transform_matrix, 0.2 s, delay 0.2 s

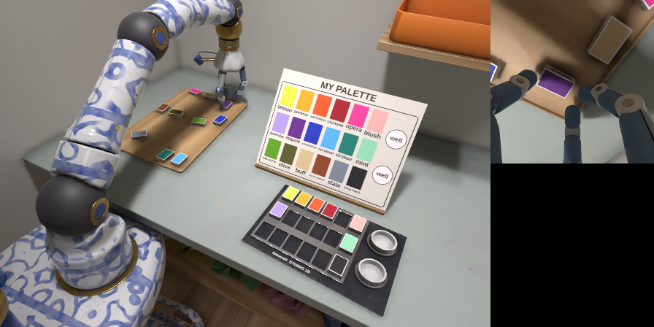R 659 -31 41, 1 -1 -100, 100 -4 1, 39, tips 0 -51 149, 14 8 146, -13 8 147. Base. Camera -199 -407 540, 72 26 -64, 37 -93 4
matrix: 0.042 0.999 0.006 0.659 0.999 -0.042 -0.008 -0.031 -0.008 0.006 -1.000 0.041; gripper: 0.039; thumb: 0.000 -0.051 0.149; index: 0.014 0.008 0.146; middle: -0.013 0.008 0.147
base: 0.000 0.000 0.000

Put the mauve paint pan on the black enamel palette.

matrix: 0.043 0.999 0.009 0.659 0.999 -0.043 -0.009 -0.031 -0.009 0.009 -1.000 0.038; gripper: 0.038; thumb: 0.000 -0.050 0.149; index: 0.013 0.008 0.146; middle: -0.014 0.008 0.146
